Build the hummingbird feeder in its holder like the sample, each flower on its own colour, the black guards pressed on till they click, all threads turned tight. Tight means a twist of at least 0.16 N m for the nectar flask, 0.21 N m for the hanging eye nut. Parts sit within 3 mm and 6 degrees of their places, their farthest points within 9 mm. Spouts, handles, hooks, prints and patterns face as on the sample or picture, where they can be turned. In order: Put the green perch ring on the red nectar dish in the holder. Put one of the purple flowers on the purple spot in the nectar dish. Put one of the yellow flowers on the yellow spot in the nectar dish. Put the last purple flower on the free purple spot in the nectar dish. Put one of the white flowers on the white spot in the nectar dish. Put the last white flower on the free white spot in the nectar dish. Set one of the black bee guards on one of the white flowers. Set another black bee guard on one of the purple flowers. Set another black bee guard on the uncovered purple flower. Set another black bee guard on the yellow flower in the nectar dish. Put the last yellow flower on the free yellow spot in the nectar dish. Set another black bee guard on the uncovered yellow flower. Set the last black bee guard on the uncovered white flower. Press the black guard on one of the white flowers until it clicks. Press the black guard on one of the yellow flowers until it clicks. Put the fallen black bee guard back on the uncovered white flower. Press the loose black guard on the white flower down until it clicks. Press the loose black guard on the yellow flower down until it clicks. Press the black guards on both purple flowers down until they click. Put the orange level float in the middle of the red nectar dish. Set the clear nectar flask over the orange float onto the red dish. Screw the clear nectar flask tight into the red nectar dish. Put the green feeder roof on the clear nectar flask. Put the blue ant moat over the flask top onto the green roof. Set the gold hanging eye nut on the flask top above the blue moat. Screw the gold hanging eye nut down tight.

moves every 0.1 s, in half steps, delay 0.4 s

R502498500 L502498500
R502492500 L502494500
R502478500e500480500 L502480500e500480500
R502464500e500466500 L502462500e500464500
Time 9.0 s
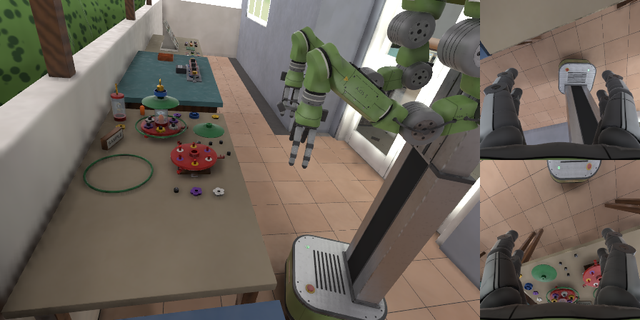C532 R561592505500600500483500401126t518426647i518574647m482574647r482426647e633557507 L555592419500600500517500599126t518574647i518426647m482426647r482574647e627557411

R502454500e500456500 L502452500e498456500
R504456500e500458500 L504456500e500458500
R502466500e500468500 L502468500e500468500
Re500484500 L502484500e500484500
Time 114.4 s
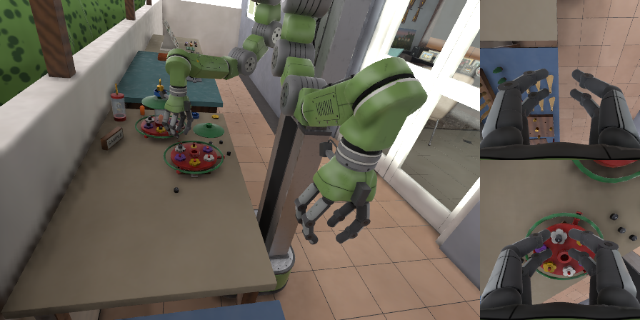C532 R458616476499600500552500586027t519479646i518522647m482522647r482478646e512559532 L548583332500600500599500515036t518526646i518474646m482474646r482526646e544547405

R612502540502478498500
R612502540500476498500
R610508540500476498500
R607524538500478498500e512518578 Le500498500
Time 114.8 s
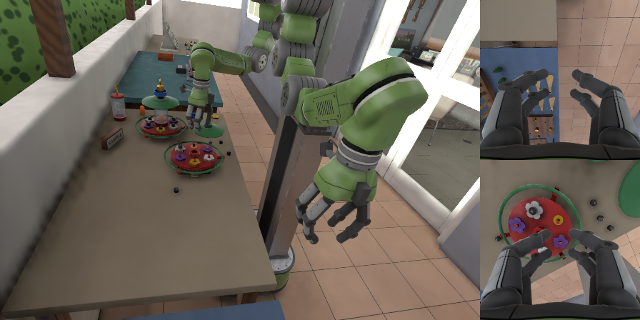C532 R477613483500600500540500592027t519479646i518522647m482522647r482478646e522558542 L548583333500600500599500515036t518526646i518474646m482474646r482526646e544547405

R597546535500478498500
R568572525500476498500
R535588514500476498500
R513588505500478498500
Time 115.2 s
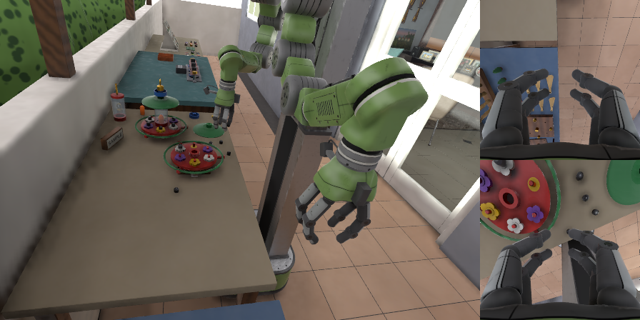C532 R500613490499600500524500597027t519479646i518522647m482522647r482478646e531557559 L548583333500600500599500515036t518526646i518474646m482474646r482526646e544547405

R504572502500480498500
R502550502498484498500
R500532504498488500500
R502514504
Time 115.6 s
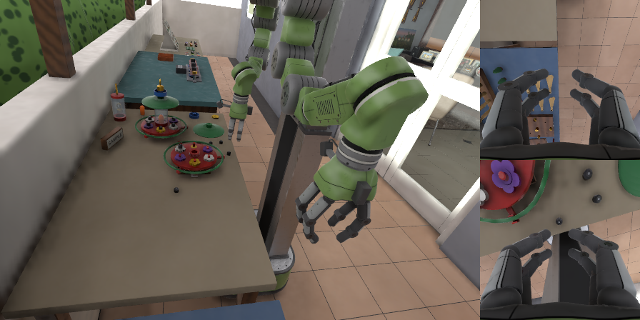C532 R511628494499600501508499600027t519479646i518522647m482522647r482478646e530562569 L548583333500600500599500515036t518526646i518474646m482474646r482526646e544547405

R500504502
hold
R500500502500498500500
hold
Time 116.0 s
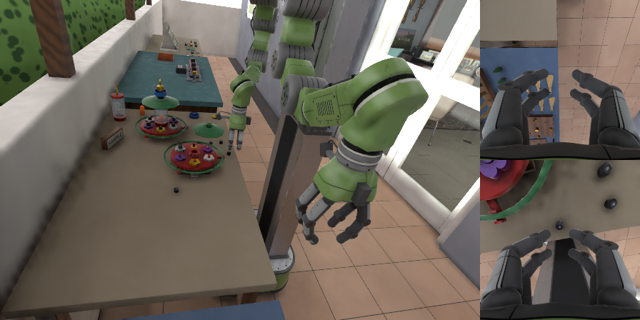C532 R512638494500600500498500600027t519479646i518522647m482522647r482478646e530564568 L548583332500600500599500515036t518526646i518474646m482474646r482526646e544547405

hold
R500514502
R500526504
R500536504
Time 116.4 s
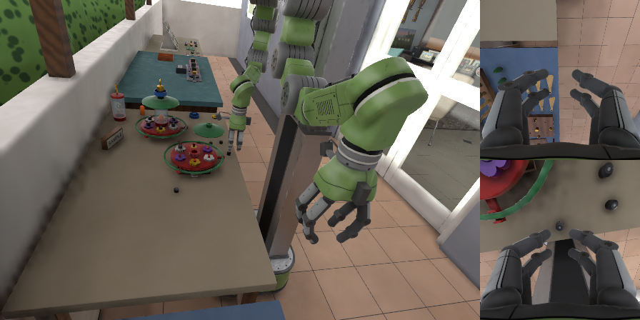C532 R512638494500600500497500600027t519479646i518522647m482522647r482478646e530564568 L548583333500600500599500515036t518526646i518474646m482474646r482526646e544547405

R498534502
R498530502
R500520500
hold
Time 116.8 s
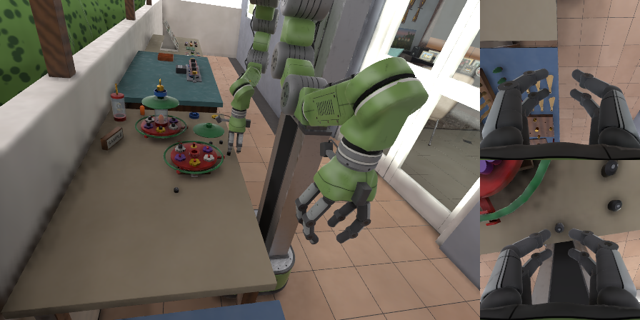C532 R512641495500600500497500600027t519479646i518522647m482522647r482478646e530565568 L548583333500600500599500515036t518526646i518474646m482474646r482526646e544547405

R500502502
hold
hold
R500502502t500502500i500497500m500497500r500502500
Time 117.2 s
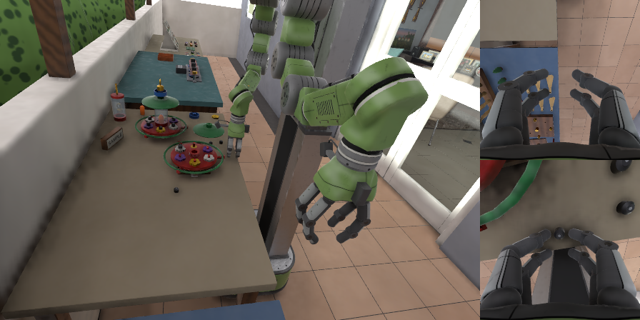C532 R511647494500600500497500600027t519479646i518522647m482522647r482478646e529567567 L548583333500600500599500515036t518526646i518474646m482474646r482526646e544547405

Rt500508500i500492500m500492500r500508500
Rt500501500i500498500m500498500r500502500
Rt500505499i500492498m500491498r500508498
Rt500509497i500485495m500484495r500514495
Rt500513495i500482492m500481492r500518493
Ri500485494m500486494
Rt500512496i500484494r500509497
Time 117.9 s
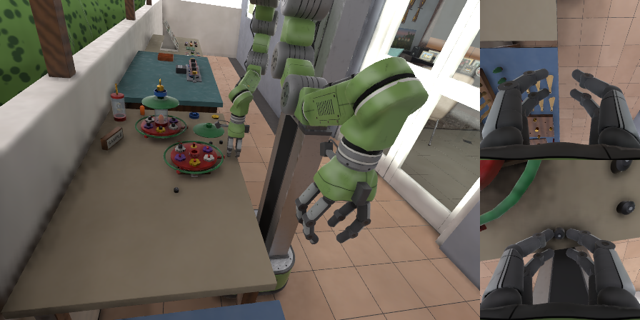C532 R511647495500600500497500600018t519483646i518517646m482518647r482482646e529567567 L548583333500600500599500515036t518526646i518474646m482474646r482526646e544547405

Rm500492497
hold
R500492502i500484493
R500482502
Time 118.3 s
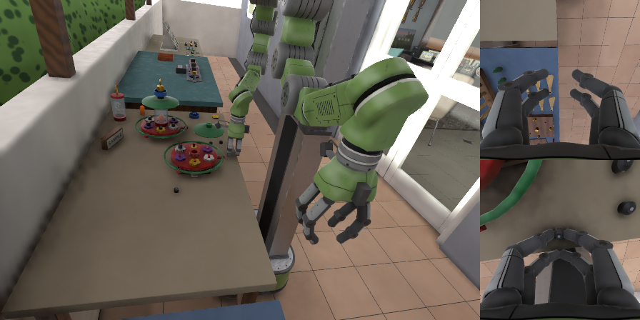C532 R511647494500600500497500600012t519485646i518513645m482505642r482494642e529567567 L548583332500600500599500515036t518526646i518474646m482474646r482526646e544547405

R500472500
R500462502
R502448502
R500432502
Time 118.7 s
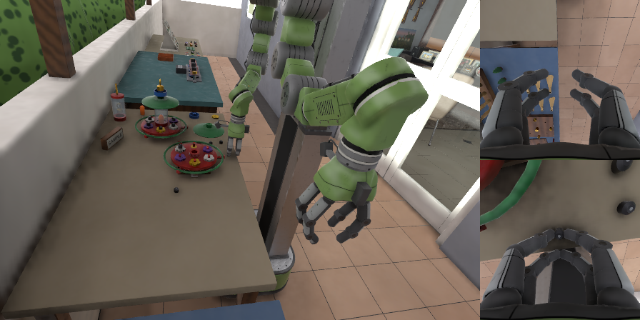C532 R511647495500600500497500600012t519486646i518513646m482506643r482494643e529567567 L548583333500600500599500515036t518526646i518474646m482474646r482526646e544547405

R496416498
R487408491
R465426472
R441454453
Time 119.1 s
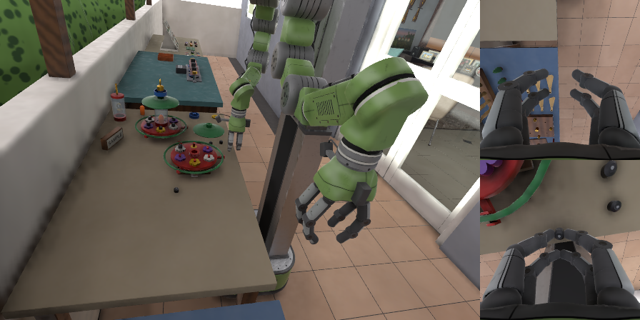C532 R511639495500600500497500600012t519486646i518513646m482506643r482494643e530565569 L548583333500600500599500515036t518526646i518474646m482474646r482526646e544547405

R429480446
R431492446
R440498455
R452498465
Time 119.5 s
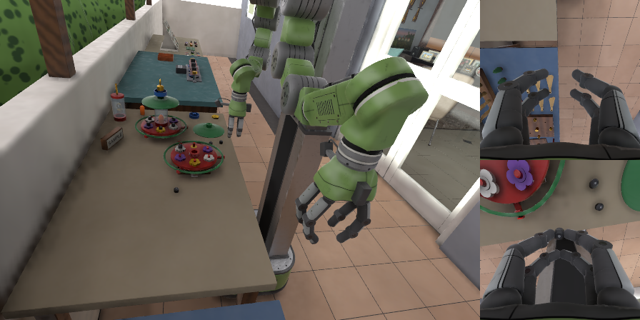C532 R508622492500600500497500600012t519486646i518513646m482506643r482494643e530561566 L548583333500600500599500515036t518526646i518474646m482474646r482526646e544547405

R466500478
R479500486
R490500495
hold
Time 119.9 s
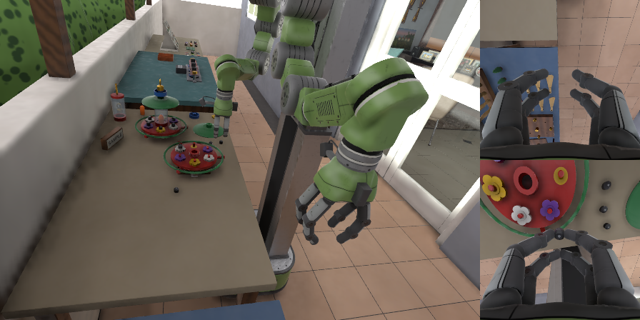C532 R494619481500600500497500600012t519486646i518513646m482506643r482494643e527563551 L548583332500600500599500515036t518526646i518474646m482474646r482526646e544547405

hold
hold
R502516500
R502534500498500500500
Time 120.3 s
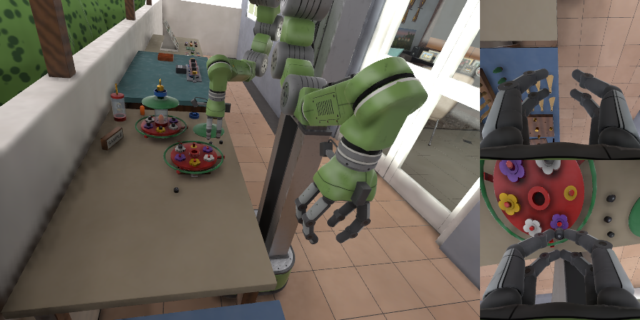C532 R489619477500600500497500600012t519486646i518513646m482506643r482494643e524563545 L548583333500600500599500515036t518526646i518474646m482474646r482526646e544547405

R502544502
R500542502
R500534502
R500522502
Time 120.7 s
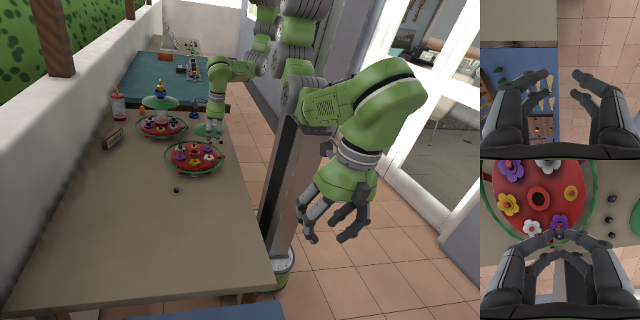C532 R489623477500600500497500600012t519486646i518513646m482506643r482494643e524564546 L548583333500600500599500515036t518526646i518474646m482474646r482526646e544547405

R502514502
R502512502
hold
hold
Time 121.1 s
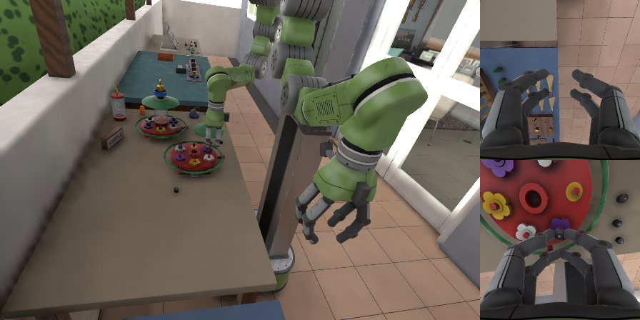C532 R489630477500600500497500600012t519486646i518513646m482506643r482494643e524566546 L548583333500600500599500515036t518526646i518474646m482474646r482526646e544547405

R502500502
hold
Rt500509496i500488495m500494497r500506497
R500502502t500503499i500496499m500498499r500502499
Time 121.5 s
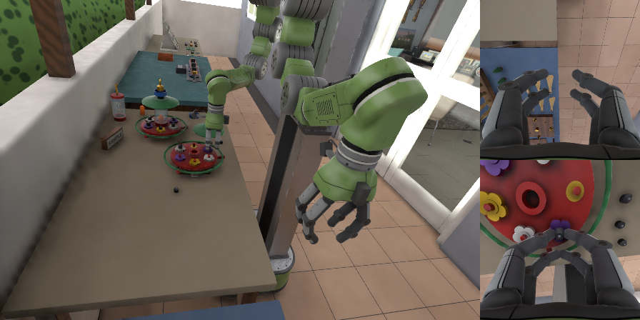C532 R489632477500600500497500600012t519486646i518513646m482506643r482494643e525567546 L548583333500600500599500515036t518526646i518474646m482474646r482526646e544547405

Rt500499500i500501500m500501500r500499500
Rt500498500i500501500m500501500r500499500
R502500502t500498500i500501500m500502500r500498500
R502492502t500498500i500502500m500502500r500498500
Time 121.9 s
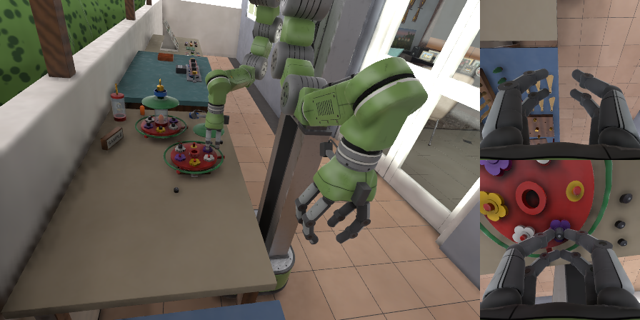C532 R489632477500600499497500600012t519486646i518514646m482506643r482494643e525567546 L548583333500600500599500515036t518526646i518474646m482474646r482526646e544547405

R500482502t500495500i500505500m500508501r500492501
R500470502i500505500m500510502r500490502
R500462502500502500500m500510502r500490502
R502446502500510500500m500507502r500493502
R497434508500520500500i500501500
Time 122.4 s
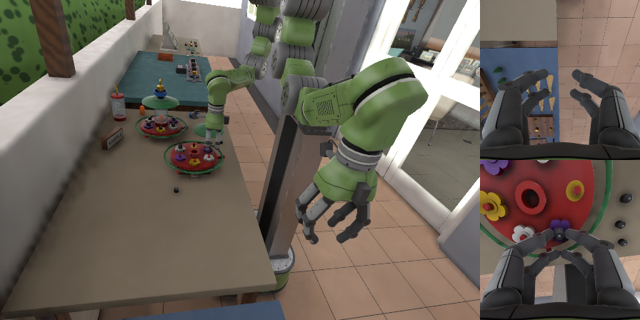C532 R489631477500600500497500600017t519483646i518516646m482508643r482492643e525567546 L548583333500600500599500515036t518526646i518474646m482474646r482526646e544547405

R482436534500528500500m500503501
R465450563500534498500
R455472586500536498500r500499500
R450490595502536500500
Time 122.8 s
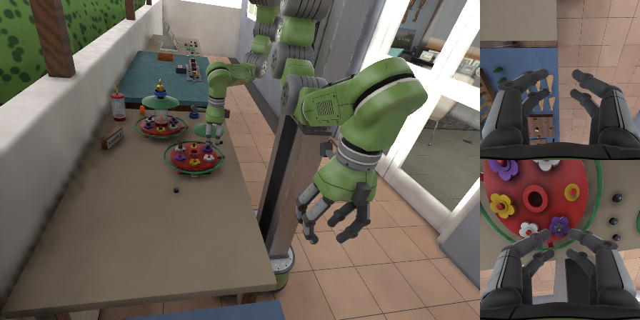C532 R489624477500600499499501600026t519479646i518521646m482519646r482481646e525565546 L548583333500600500599500515036t518526646i518474646m482474646r482526646e544547405

R447500599502536500500
R447506597502536500500
R452528587502536500500
R462554574502536500500
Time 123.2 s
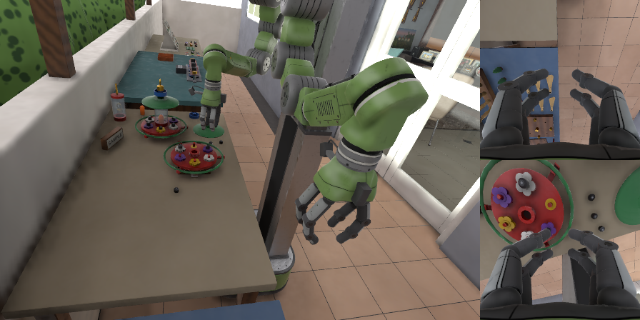C532 R483613488501600498522501598026t519479646i518521646m482521646r482480646e528561550 L548583332500600500599500515036t518526646i518474646m482474646r482526646e544547405

R475578548502536502500
R489586525502536502500
R497580510502536502500
R500566504500534502500
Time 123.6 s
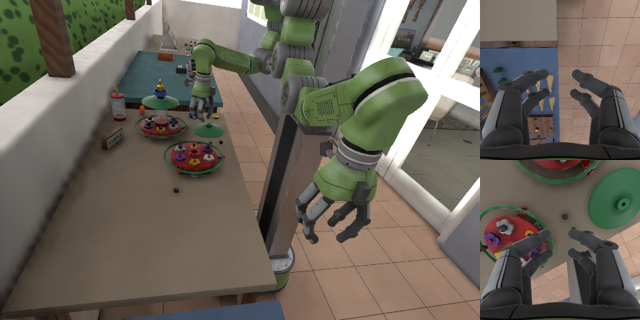C532 R473615507501600499546501589026t519479646i518521646m482521646r482479646e535561552 L548583333500600500599500515036t518526646i518474646m482474646r482526646e544547405

R500546500500528502500
R502530502500520500500
R502514502500512500500
hold
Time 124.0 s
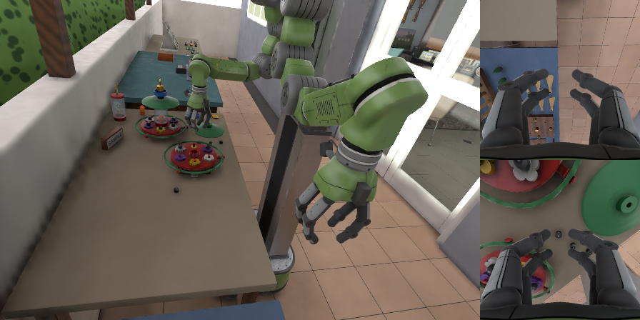C532 R470631513500600500567500574026t519479646i518521646m482521646r482479646e536566552 L548583333500600500599500515036t518526646i518474646m482474646r482526646e544547405

hold
hold
R500514502
R500528504
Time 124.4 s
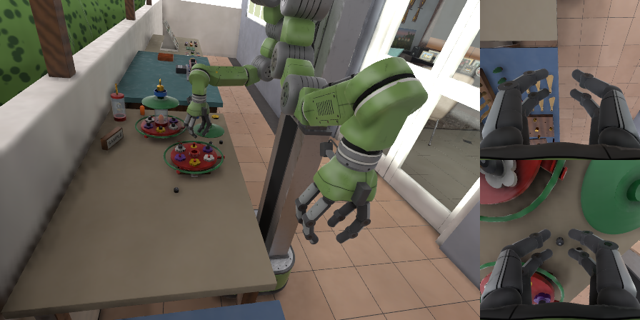C532 R470638513500600500577500563026t519479646i518521646m482521646r482479646e536568552 L548583333500600500599500515036t518526646i518474646m482474646r482526646e544547405

R498536504
R498534502
R500528502
R502520502
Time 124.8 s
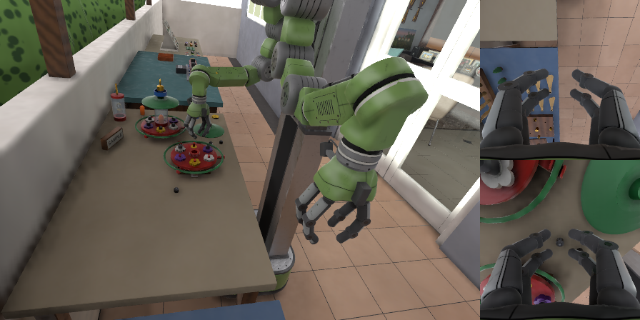C532 R470640513500600500578500563026t519479646i518521646m482521646r482479646e536568552 L548583333500600500599500515036t518526646i518474646m482474646r482526646e544547405

hold
R502502502
hold
hold
